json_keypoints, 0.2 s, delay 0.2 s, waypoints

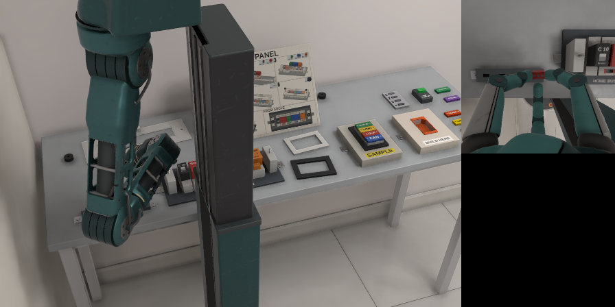R 67 -224 102, 0 -42 -91, -86 46 -21, 20, tips 0 -19 152, 18 10 152, -13 7 150. Base. Camera 139 967 1159, -21 -74 -64, -96 29 -2
{"arm": {"points": [67.7, -174.4, 211.4, 84.5, -233.4, 106.4, 50.2, -215.2, 98.2], "thumb": [0.0, -19.1, 152.3], "index": [17.7, 10.2, 152.0], "middle": [-12.8, 7.4, 150.4]}, "base": [0.0, 0.0, 0.000]}

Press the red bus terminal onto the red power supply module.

{"arm": {"points": [67.7, -174.7, 211.5, 78.4, -230.3, 104.9, 56.3, -218.6, 99.6], "thumb": [0.0, -15.0, 150.9], "index": [12.6, 6.7, 149.7], "middle": [-12.4, 7.5, 150.3]}, "base": [-40.9, 0.0, 0.000]}
